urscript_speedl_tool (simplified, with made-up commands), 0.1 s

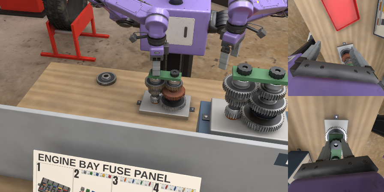R 39 668 920, -1 100 -1, 0 1 100, 35. L 314 616 907, 0 100 0, -60 0 -80, 94. Base. Camera 1662, -1 66 75, 100 1 0

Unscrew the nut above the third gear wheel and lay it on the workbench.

right: speedl(in_tool([0.000, 0.000, 0.000, 0.01, 0.00, -2.05]), a=5)
right: rq_move(188)
left: speedl(in_tool([0.000, 0.000, 0.000, 0.00, 0.00, 0.00]), a=5)
left: rq_move(0)
set_base([0.000, 0.000, 0.00])
